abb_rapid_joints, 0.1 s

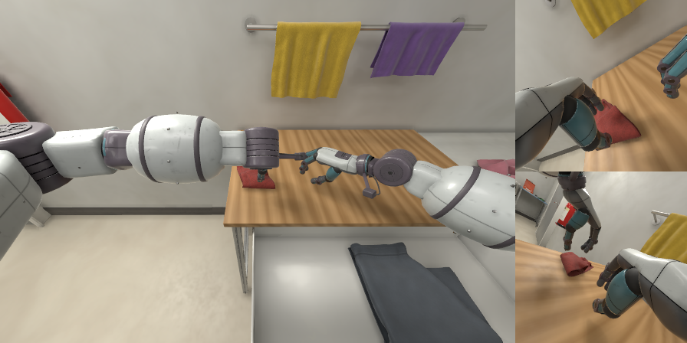R joints 74 65 -54 115 81 -26 -11, 721 -188 220, 32 35 -88, 59 66 47, 30, tips 21 33 153, 30 83 155, 6 84 154. L joints 114 32 -92 118 34 -93 95, 724 -3 245, 19 3 -98, -97 -15 -20, 56, tips 21 -20 153, 30 -96 155, 6 -96 154. Torso joints 382. Base. Head 0 42. Camera 236 0 673, 74 0 -67, 0 -100 0
T_ROB_R: MoveAbsJ [74.5,65.1,-53.6,114.6,80.5,-26.1,-11.0], vmax, fine, tool0;
T_ROB_R: g_MoveTo 30.3;
T_ROB_R: Set_thumb [21.3,32.6,153.3];
T_ROB_R: Set_index [29.6,83.0,154.8];
T_ROB_R: Set_middle [5.6,83.7,154.2];
T_ROB_L: MoveAbsJ [113.7,31.6,-91.9,117.9,33.7,-92.8,95.1], vmax, fine, tool0;
T_ROB_L: g_MoveTo 55.5;
T_ROB_L: Set_thumb [21.4,-20.3,153.3];
T_ROB_L: Set_index [29.9,-96.1,154.7];
T_ROB_L: Set_middle [5.9,-96.4,154.5];
Set_torso [382.1];
Set_base [0.0,0.0,0.0];
Set_head [0.0,42.1];

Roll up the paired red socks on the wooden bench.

T_ROB_R: MoveAbsJ [74.5,65.1,-53.7,114.5,80.4,-26.1,-10.9], vmax, fine, tool0;
T_ROB_R: g_MoveTo 30.6;
T_ROB_R: Set_thumb [21.6,32.7,152.6];
T_ROB_R: Set_index [29.6,83.8,154.9];
T_ROB_L: MoveAbsJ [112.5,31.7,-94.7,119.2,27.6,-92.4,97.0], vmax, fine, tool0;
T_ROB_L: g_MoveTo 55.7;
T_ROB_L: Set_thumb [21.4,-20.1,153.3];
T_ROB_L: Set_middle [5.9,-96.2,154.5];
Set_base [0.0,-0.1,0.0];
